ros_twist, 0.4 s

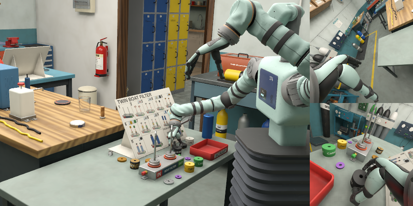R 383 -288 24, -31 29 -90, 69 73 0, 36, tips 13 6 95, 13 73 96, 5 36 62. L 428 384 523, 0 0 -100, -100 0 0, 81, tips 13 10 103, 18 -89 104, 3 -90 105. Base. Camera 670 1437 722, -9 -96 -26, -100 8 4

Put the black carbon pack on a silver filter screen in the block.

right_twist: {linear: {x: 0.000, y: 0.001, z: -0.006}, angular: {x: 0.00, y: 0.00, z: 0.00}}
right_gripper: {position: 0.025}
right_thumb: {thumb_x: 0.001, thumb_y: 0.015, thumb_z: -0.005}
right_index: {index_x: 0.000, index_y: -0.015, index_z: -0.006}
right_middle: {middle_x: 0.000, middle_y: 0.000, middle_z: 0.000}
left_twist: {linear: {x: 0.000, y: 0.000, z: 0.000}, angular: {x: 0.00, y: 0.00, z: 0.00}}
left_gripper: {position: 0.081}
left_thumb: {thumb_x: 0.000, thumb_y: 0.000, thumb_z: 0.000}
left_index: {index_x: 0.000, index_y: 0.000, index_z: 0.000}
left_middle: {middle_x: 0.000, middle_y: 0.000, middle_z: 0.000}
cmd_vel: {linear: {x: 0.000, y: 0.000}, angular: {z: 0.000}}
